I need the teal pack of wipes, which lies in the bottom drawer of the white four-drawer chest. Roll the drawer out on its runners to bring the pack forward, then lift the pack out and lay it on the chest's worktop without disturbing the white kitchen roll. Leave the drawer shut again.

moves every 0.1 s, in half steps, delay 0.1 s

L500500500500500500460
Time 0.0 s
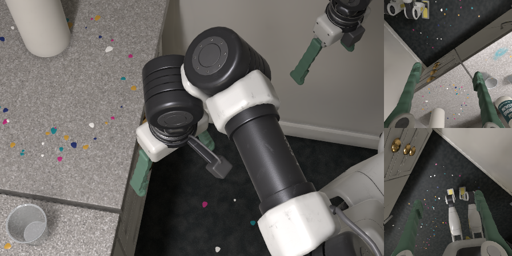C566 R572748401500600500581500559124e634663439 L496719332500600500419500441124e537642269

L500512506502500498460
L499532518505500494460
L498554528509500491460
L497570536513498489460
L497580542515496487463
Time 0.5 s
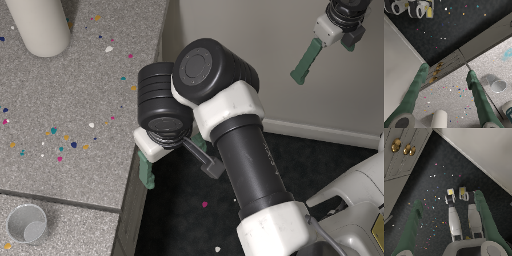C566 R572748401500600500581500559124e634663439 L496730337506600506420508441079e527649266

L500588548517496485500
L502594552519494486500
L502596554521494486500
L504594552521492486500
L506594552521492486500
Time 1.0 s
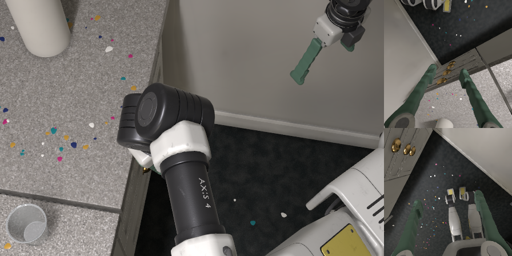C566 R572748401500600500581500559124e634663439 L497754351519596522426529440057e508670263

L508594551521490488500
L508594551521488488500
L508594551521488490500
L510594549523488490500
L512594549523486490500
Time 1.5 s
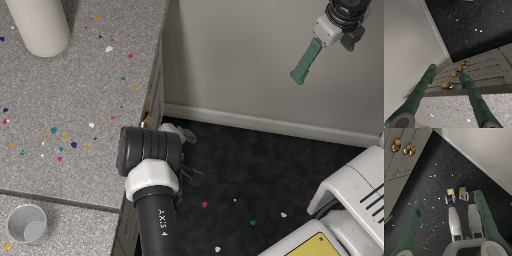C566 R572748401500600500581500559124e634663439 L499780364526587542436548440057e497696260

L512594549525484490500e486614481
L512596547525482490500e494608480
L512596547527480490500e501608484
L512598547527480490500e511604485
L512596545527478492500e517612485
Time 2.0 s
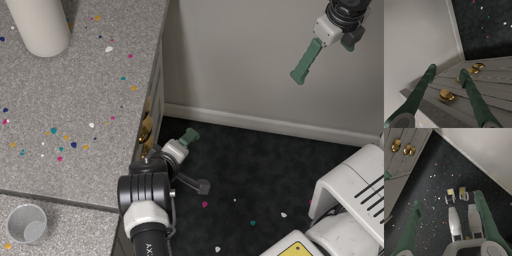C566 R572748401500600500581500559124e634662439 L503805376526572564452568444057e496725256

L512594543527476492500e527618486
L511592537525474490500
L509588535525474490500
L507588532525474490500
L506588530525474492500
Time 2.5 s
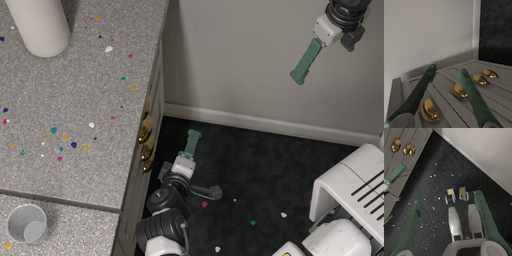C566 R572748401500600500581500559124e634663439 L506832388514550586473585455057e507759253

L506588528525472492500
L506586528523472492500
L506584528523472492500
L506584528521470492500
L508584525521470492500
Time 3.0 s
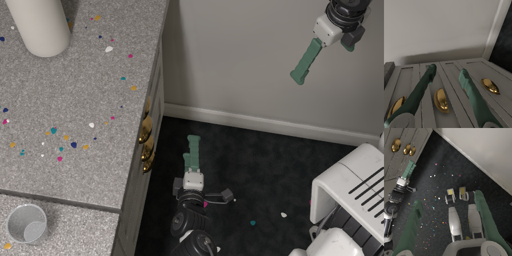C566 R572748401500600500581500559124e634663439 L508852395497531595489594468057e531789257

L506580524520468494500e594584548
L506578524518468495500
L506574524516468495500
L508568521514470495500
L507558517510474495500
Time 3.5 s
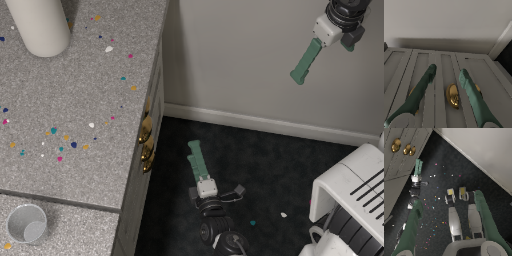C566 R572748401500600500581500559124e634663438 L510872401472516594501599483057e555808273

L505546516506478498500
L503530510502484498500
L502514504
L500502500500498500500
hold
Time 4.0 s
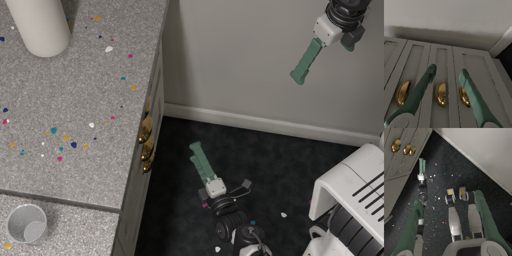C566 R573748401500600500581500559124e634663438 L511879403461514591504599487057e564813281

hold
R500506500 L500506500
R500520500e495524506 L500520498e518520503
R498536502e491544511 L502538498e531540506
R498550502e489556515 L502552498e533550509
R498554502e487558517 L498556500500500500500e525550516
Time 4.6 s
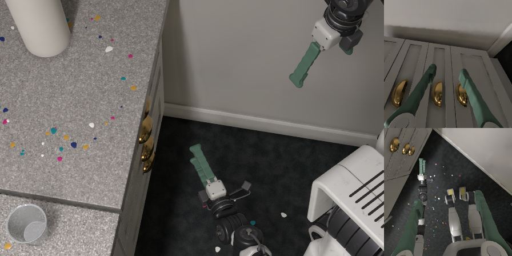C566 R572754401500600500581500559124e632671441 L511885402461514591505599487057e568820283

R500552500e487558515 L500552500e519548512
R500544500e491550511 L500542500e516546505
R500540498e493546509 L498540500e516546505
R502540498e495542508 L500540502e519546506
R502530500e498536504 L500530502e520544502
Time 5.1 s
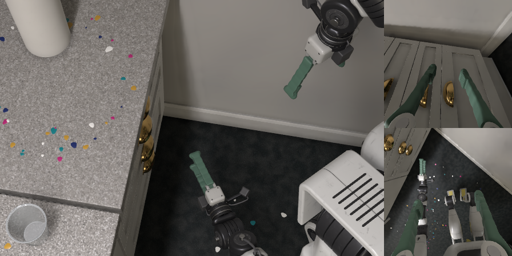C566 R572767401500600500581500559124e630684444 L511898402461514591505599487057e573833286

R502514500e500520500 L498512502e520532500
Le514512503
R500498498
L500500498
hold
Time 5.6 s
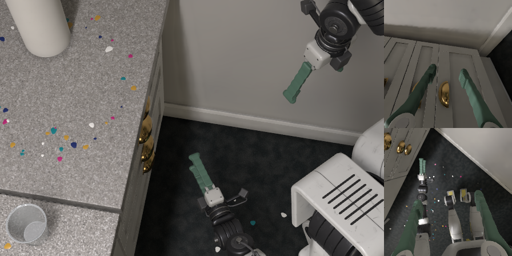C566 R573769401500600500581500559124e630687444 L511900403461514591505599487057e576837286

L498502500
L484504503
L464508507
L441512511500498500500
L425514516500496498500
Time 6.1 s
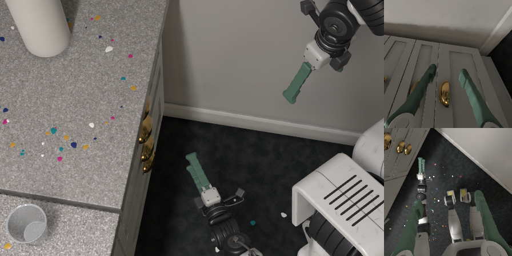C566 R572770401500600500581500559124e630687444 L503902404461514591505599487057e571838289

L417512517
L413510517
L419508513
L433506512500498500460
L450504508500498500460
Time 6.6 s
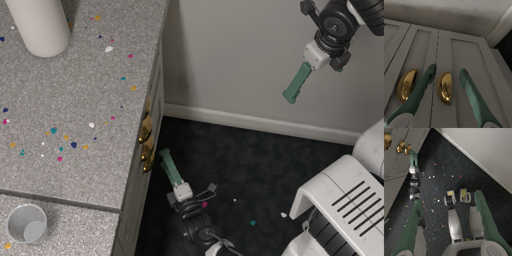C566 R572770401500600500581500559124e630687444 L484904408460514590505599487057e555837300

L464500507498500500460
L478500502498500498460
L492500501500500498461
hold
hold
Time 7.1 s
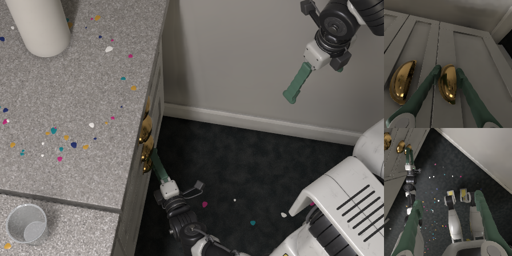C566 R573770401500600500581500559124e630687444 L478904409460514591506599488033e550837303

L496504498
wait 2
L508504497
L520504494
L541504491
L563504489
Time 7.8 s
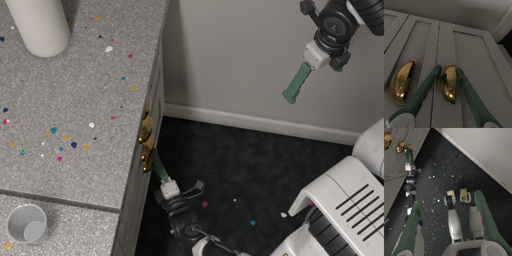C566 R572770401500600500581500559124e630687444 L479904409458513590505599488033e553837302

L591504484
L607504481
L609504481
L607504481
L615504481
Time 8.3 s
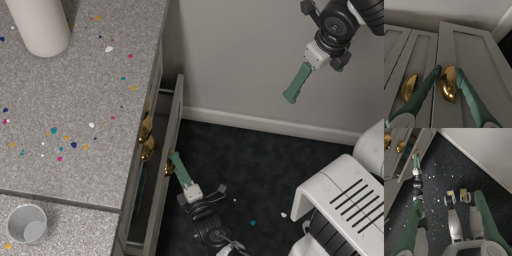C566 R572770401500600500581500559124e630687444 L502904405459514590505599488033e571838293

L621504480
L621504480e573488464
L617504480
R500500500 L607504481
L597504484
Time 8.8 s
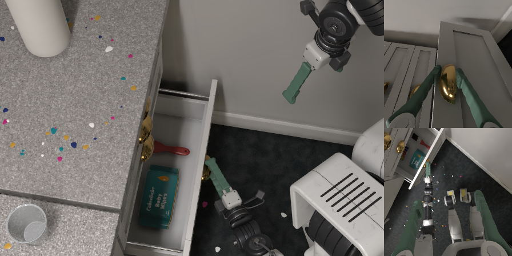C566 R572770401500600500581500559124e630687444 L531904401459514590505599488033e590835285

L581504485
L569504488
L553504490
L540504493
L524504494
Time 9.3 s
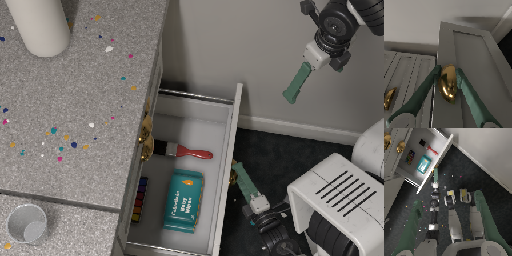C566 R572770401500600500581500559124e630687444 L545904398459513590505599488033e599832282

hold
hold
hold
L506504498500500498517
hold
hold
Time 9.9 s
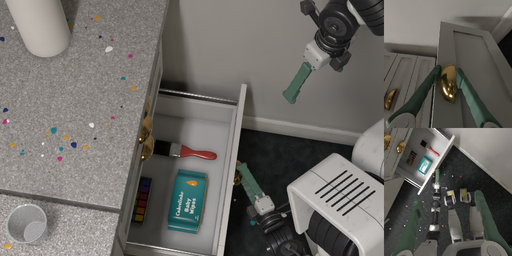C566 R572770401500600500581500559124e630687444 L547904398459514590506599488039e600832282

hold
hold
hold
L509500491
L526498474500502500500
L537490467500504498500
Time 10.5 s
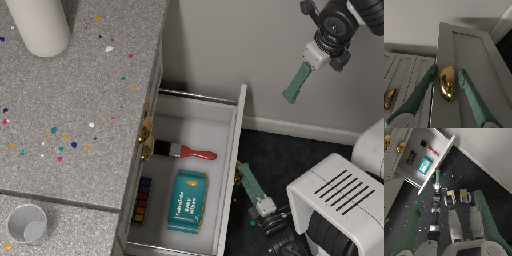C566 R572770401500600500581500559124e630687444 L551904394460514591506599487050e601831280

L536480473499504492500
L523470492496506480500
L507460513494506470500
L496452522491506467540
L494450521489504467540
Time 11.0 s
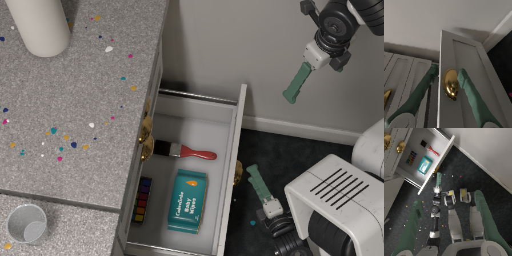C566 R572770401500600500581500559124e630687444 L555895395468525591525595482050e606825271

L489448517489502469540e502490480
L485448513488498471540e501492486
L475448510486494473540
L466452507484492473540
L454458504482490475540
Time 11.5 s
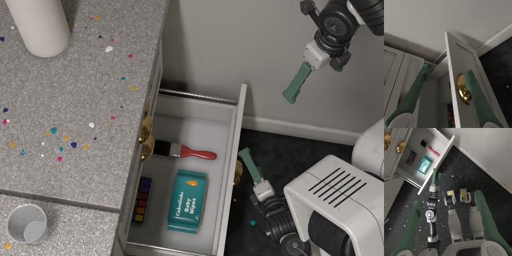C566 R573770401500600500581500559124e630687444 L549882398475545586550582472099e607824269

L440466503480486480500
L426476500479482484500
L418486499477480486500
L411498495475478486500
L409510493473476488500
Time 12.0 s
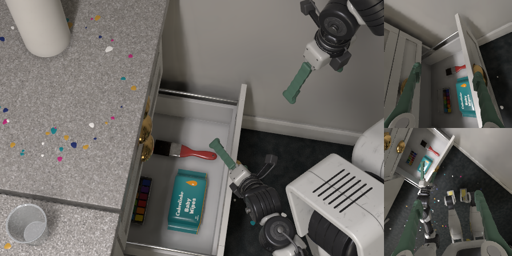C566 R572770401500600500581500559124e630687444 L530876398471565570567566467124e598831278

L413522491473476488500
L421534488473478486500
L433548485473478484500
L443560485472480482500
L456570482472482480500
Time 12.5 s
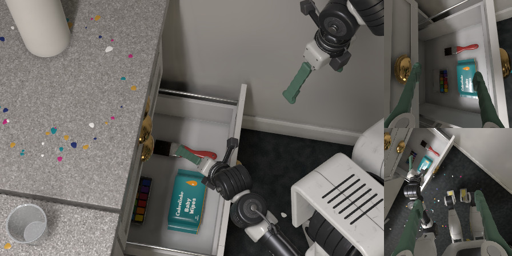C566 R572770401500600500581500559124e630687444 L510887395470584546582547468124e586838297

L468578479472482480500
L478584478474482480500
L486588477474482478500
L492590479474484478500
L496590478476484478500
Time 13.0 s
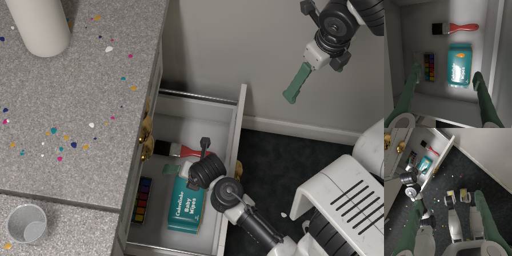C566 R572770401500600500581500559124e630687444 L504910389483596520594522473124e574840309

L498586480478484478500e454498546
L503578484480484480500
L501566486483488483500
L503550490487490487500
L502530496491494493500
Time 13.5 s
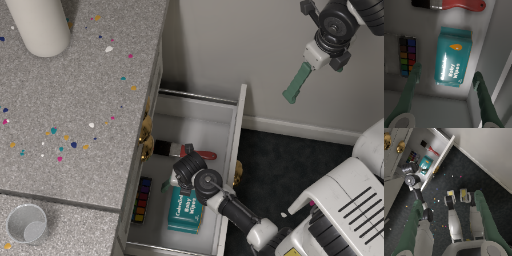C566 R572770401500600500581500559124e630687444 L504929385498600502599502484124e563839321

L502514498
hold
hold
hold
L506518503500500498500
L512538505
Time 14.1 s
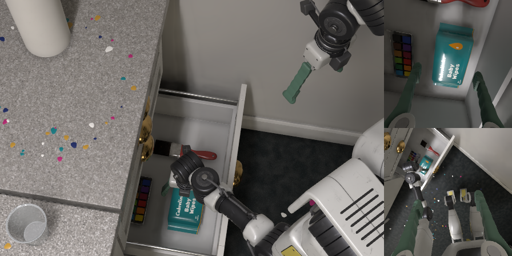C566 R572770401500600500581500559124e630687444 L505931385500600500599500484124e562839323

L510554505
L504558504
L500554500
L500546500
L500536500
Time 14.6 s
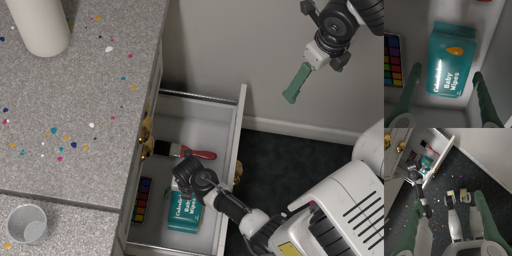C566 R572770401500600500581500559124e630687444 L506946385501600500599499484124e558837328

L500526500
L500514498
hold
hold
L500500500500498500460
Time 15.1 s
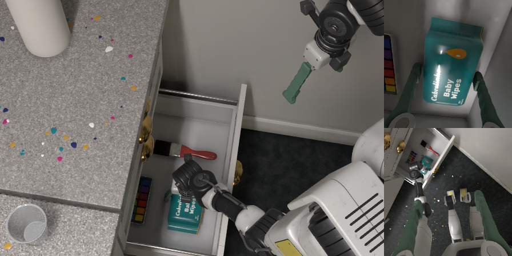C566 R572770401500600500581500559124e630687444 L506950385500600500599500484124e557837330

L500500500500498500460
L500500502502500500460
L500500500500500500460
L500500500500500500490
L500500500500500500490
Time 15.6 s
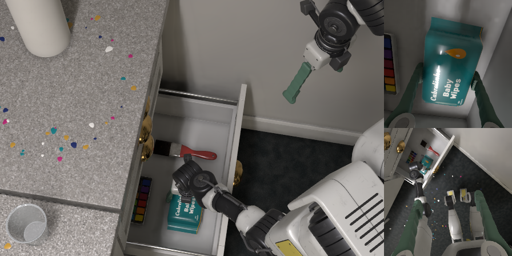C566 R572770401500600500581500559124e630687444 L506950385500600500599500485110e557837330

L500500500500500500490
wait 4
L500492502
L500480502
L498466502500502500500
L500454500500504500500e512506473
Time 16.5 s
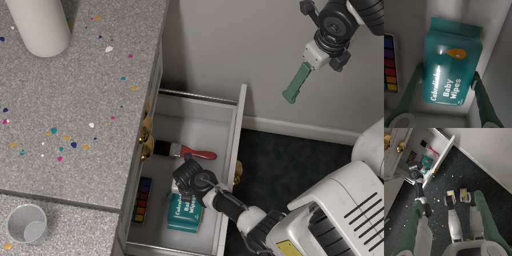C566 R572770401500600500581500559124e630687444 L506946385500600500599500485110e559837328

L504438500498510502500
L506426500496516504500
L512416499495520506500
L514412497493520509500
L514418497493518513500
